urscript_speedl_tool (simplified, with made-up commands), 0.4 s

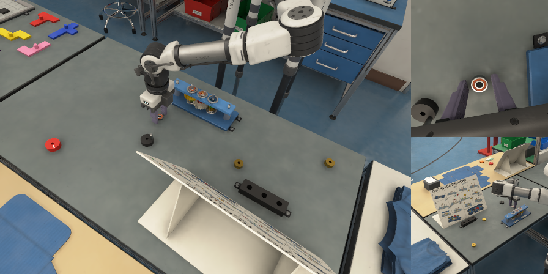R -97 650 586, 0 100 1, 50 0 86, 38. Base. Camera 662, 7 79 61, 100 -9 0

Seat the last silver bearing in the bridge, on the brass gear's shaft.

speedl(in_tool([0.000, 0.000, -0.010, 0.00, 0.00, 0.00]), a=5)
rq_move(255)
set_base([0.000, 0.000, 0.000])
